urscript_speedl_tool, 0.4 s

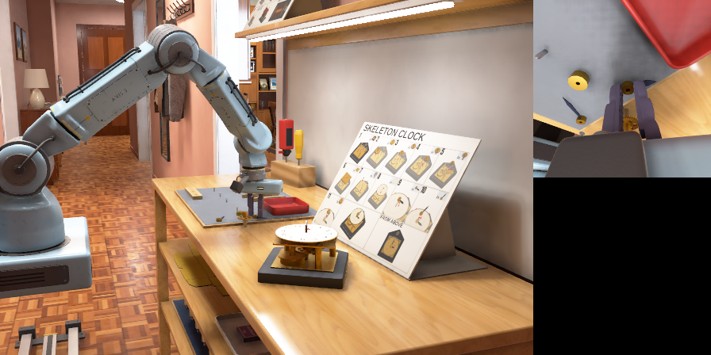R -35 361 1417, 0 100 0, 98 0 -22, 13. Base. Camera 387, 0 19 98, 100 0 0

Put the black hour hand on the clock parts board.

speedl(in_tool([0.000, 0.000, 0.001, 0.00, 0.00, 0.00]), a=5)
rq_move(154)
set_base([0.000, 0.000, 0.000])
